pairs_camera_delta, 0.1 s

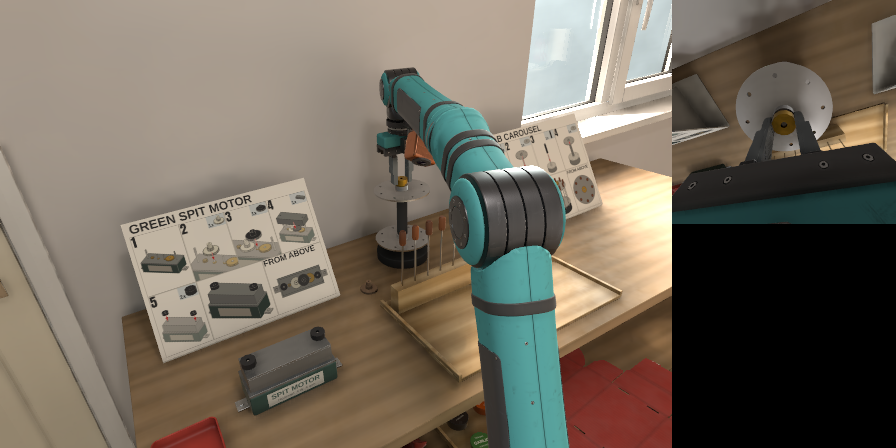R 166 -117 1115, 8 88 46, 93 -23 29, 29. Base. Camera 651, -8 -89 -46

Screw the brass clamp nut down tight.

position x=+0 y=-1 z=+0 grip=+13 | base forward=+0 left=+0 turn_left=+0.0
